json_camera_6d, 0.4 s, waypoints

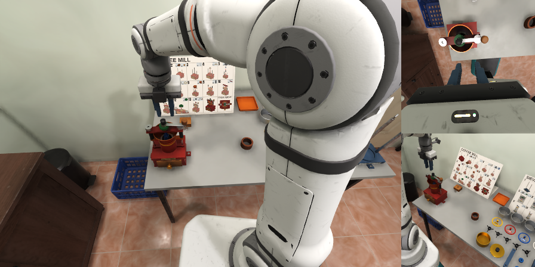R -112 -69 584, -1 63 78, 100 -4 4, 30. Base. Camera 731, 0 -63 -78
{"arm": {"position": [-0.112, -0.069, 0.584], "rotation": [-0.061, -0.775, 0.629, 0.998, -0.043, 0.044], "gripper": 0.030}, "base": [0.000, 0.000, 0.000]}

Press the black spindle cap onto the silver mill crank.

{"done": true}
